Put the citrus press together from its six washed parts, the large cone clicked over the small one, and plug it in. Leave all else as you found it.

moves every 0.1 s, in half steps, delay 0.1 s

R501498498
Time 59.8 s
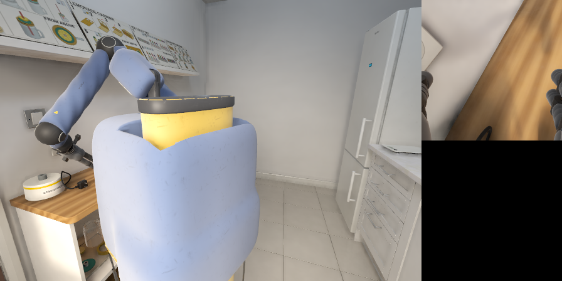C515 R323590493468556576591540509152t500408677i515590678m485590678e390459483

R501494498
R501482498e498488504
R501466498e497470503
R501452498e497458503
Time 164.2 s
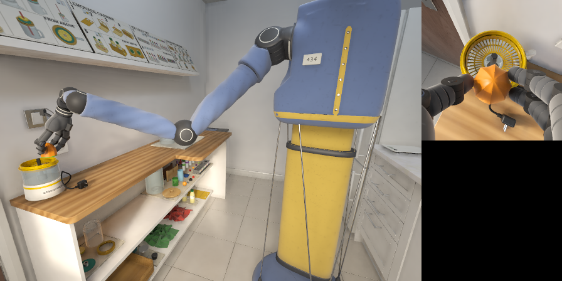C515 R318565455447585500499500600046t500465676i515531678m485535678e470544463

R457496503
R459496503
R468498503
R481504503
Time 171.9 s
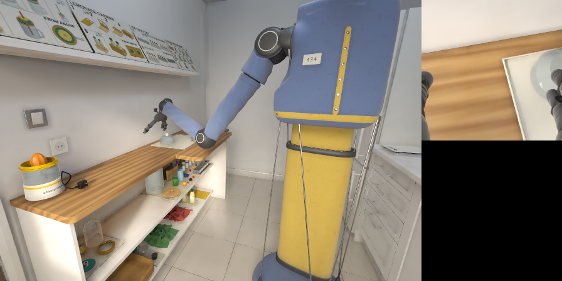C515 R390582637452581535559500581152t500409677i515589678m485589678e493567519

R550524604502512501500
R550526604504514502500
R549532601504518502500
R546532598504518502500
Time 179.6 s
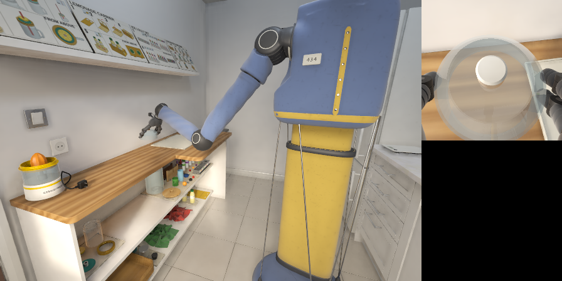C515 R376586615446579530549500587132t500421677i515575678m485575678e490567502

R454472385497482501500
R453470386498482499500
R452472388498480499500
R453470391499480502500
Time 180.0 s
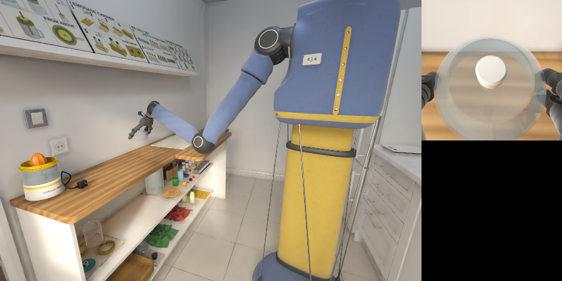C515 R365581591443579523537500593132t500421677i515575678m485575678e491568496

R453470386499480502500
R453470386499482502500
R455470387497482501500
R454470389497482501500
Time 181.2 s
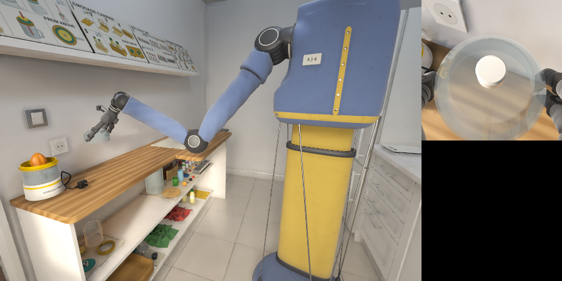C515 R332566517439579499498500600132t500420677i515575678m485575678e482560476

R454472393499474502500
R457476397497480501500
R461480403497488501500e475464458
R461484406e478468461
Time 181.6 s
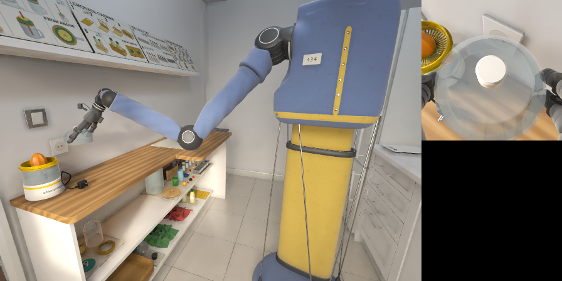C515 R322562494440579490485501599132t500420677i515575678m485575678e476553467

R461486406e477464459
R464488405
R463488407
R461490406
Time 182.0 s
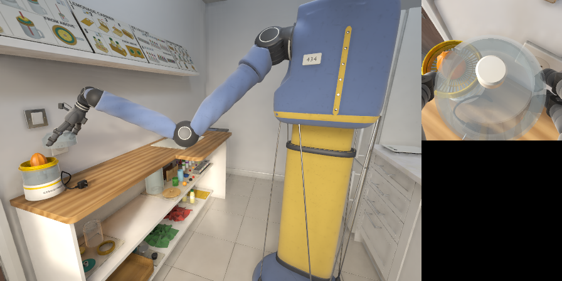C515 R314560474439579489484501599132t500420677i515575678m485575678e472546460

R463492411
R469494422
R478496442
R492496470
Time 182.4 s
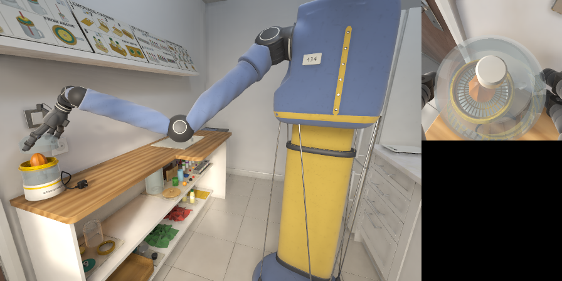C515 R306560457439579489484501599132t500420677i515575678m485575678e468539453

hold
R504492502
hold
hold
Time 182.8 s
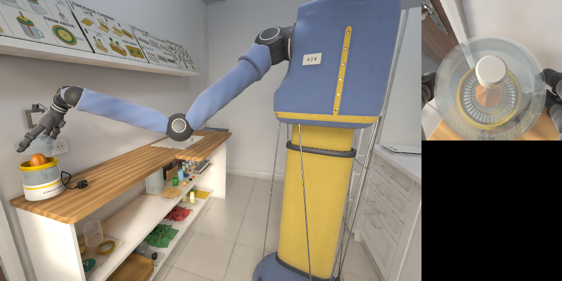C515 R306560456439579489484501599132t500420677i515575678m485575678e468538452

R504496502
hold
R505494504
R505494504
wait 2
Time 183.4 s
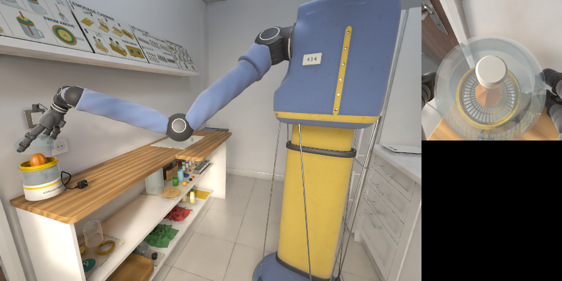C515 R306560456439578489484501599132t500420677i515575678m485575678e468538452

R504514500
R505534498
R503548497
R503546499
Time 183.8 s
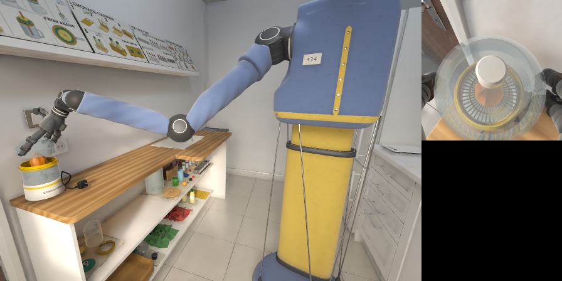C515 R306566456439579489484501599132t500420677i515575678m485575678e470539451

R504538500
R504524500
R503516503
R505514504
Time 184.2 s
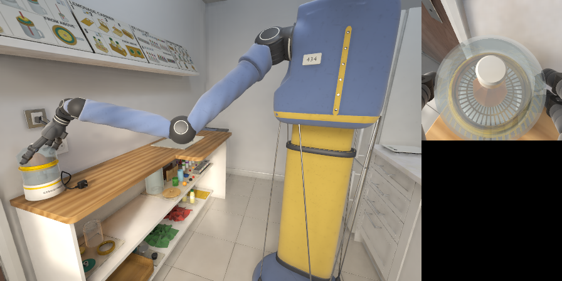C515 R306574456439579489484501599132t500420677i515575678m485575678e471541449

R504514502
R504514500
R504508500
hold
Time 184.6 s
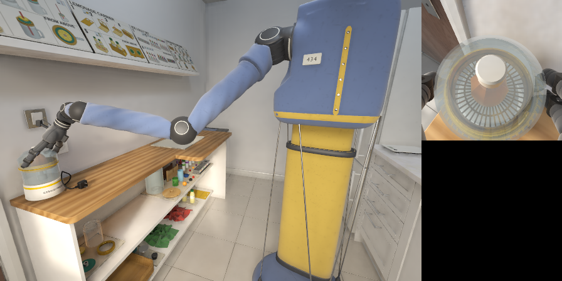C515 R306576456439578489484501599132t500420677i515575678m485575678e472541449

hold
Rt500505501i500495501m500496501
R504500502t500499500i500499500m500500501
Rt500499500i500502500m500502500
Rt500498500i500503500m500503500
Rt500497500i500504500m500504500
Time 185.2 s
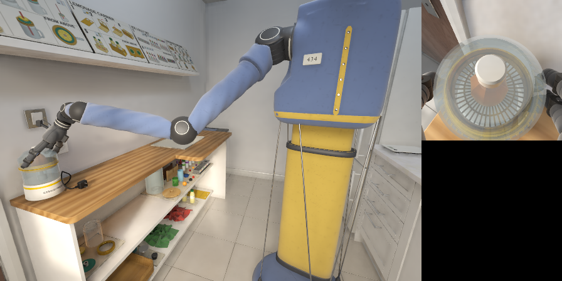C515 R306577456439578489484501599135t500418677i515576678m485577678e472541449

Rt500493500i500509500m500508500
Rt500491500i500511500m500510500
Rt500495500i500508500
hold
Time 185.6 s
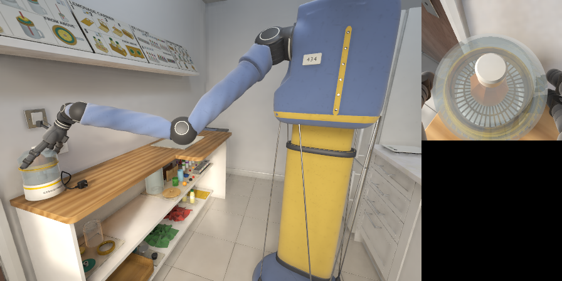C515 R306577456439578489484501599152t500410676i515587678m485587678e472541449

hold
R502494501
R502490501
R510482502
R523470504
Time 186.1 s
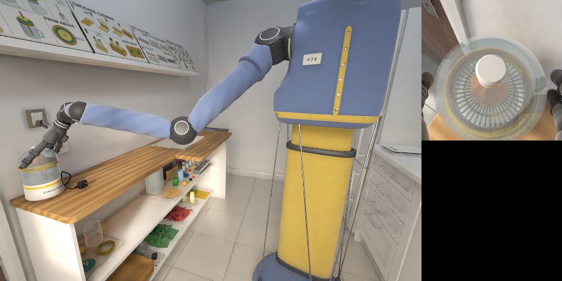C515 R306576456439578489484501599152t500410676i515589678m485589678e472541449

R534458507
R543448506
R545444507
R544446509
